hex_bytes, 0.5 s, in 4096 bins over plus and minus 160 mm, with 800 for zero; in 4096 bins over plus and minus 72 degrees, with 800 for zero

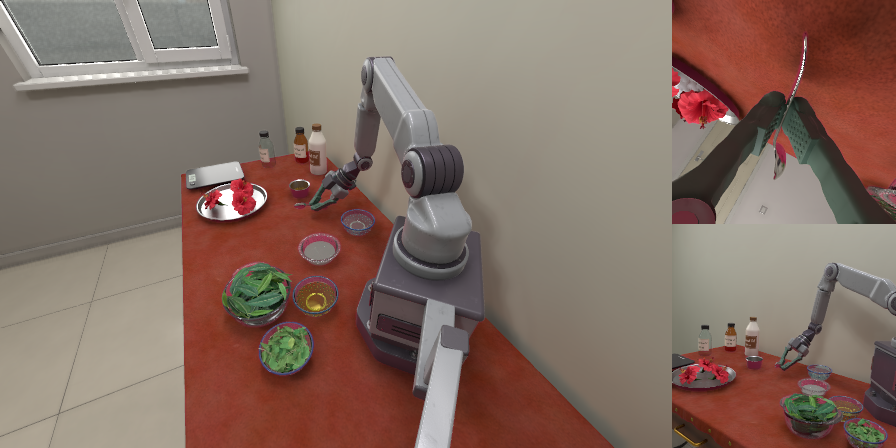R -69 510 738, -68 73 -1, 34 31 -89, 1. Camera 1318, 0 62 78, 100 0 0

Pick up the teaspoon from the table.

61188E9918EC7E860DFFF
